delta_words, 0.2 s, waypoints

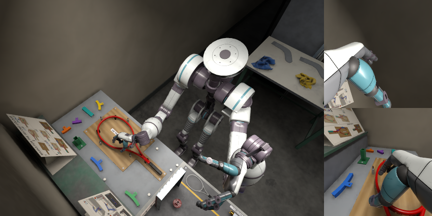R -262 1472 635, -46 84 -27, -69 -15 71, 47, tips 21 12 153, 21 105 155, 8 54 93. L 169 692 180, -99 -15 -3, 2 -31 95, 119, tips 21 14 152, 30 -130 154, 6 -130 154. Base. Camera 1596, 4 83 56, 100 -5 0

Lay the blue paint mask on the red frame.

R left 29 down 5 near 15 tipnear 1 tipright 2 close 13t500510500i500490500m501501500 L up 1 tipaway 0 B500500500
